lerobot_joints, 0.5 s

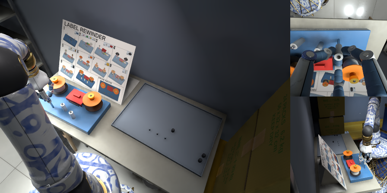R joints -36 21 2 103 -1 56 -2, 413 269 117, 1 0 -100, 76 65 0, 12, tips 0 -14 146, 13 7 146, -11 6 146. Torso joints 505. Camera -12 -192 756, 61 5 -79, 12 -99 4
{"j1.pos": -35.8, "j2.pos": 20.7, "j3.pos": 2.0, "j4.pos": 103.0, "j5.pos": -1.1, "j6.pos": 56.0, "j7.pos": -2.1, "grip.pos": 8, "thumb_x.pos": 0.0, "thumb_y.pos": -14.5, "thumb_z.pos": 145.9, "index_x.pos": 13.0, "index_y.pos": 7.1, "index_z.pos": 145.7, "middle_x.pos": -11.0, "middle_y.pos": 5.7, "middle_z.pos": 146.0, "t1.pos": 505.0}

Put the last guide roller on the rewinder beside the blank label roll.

{"j1.pos": -35.8, "j2.pos": 21.2, "j3.pos": 2.0, "j4.pos": 103.6, "j5.pos": -1.1, "j6.pos": 55.0, "j7.pos": -2.0, "grip.pos": 0, "thumb_x.pos": 0.0, "thumb_y.pos": -5.2, "thumb_z.pos": 141.7, "index_x.pos": 1.8, "index_y.pos": -0.1, "index_z.pos": 139.5, "middle_x.pos": -0.8, "middle_y.pos": -1.0, "middle_z.pos": 140.0, "t1.pos": 505.0}
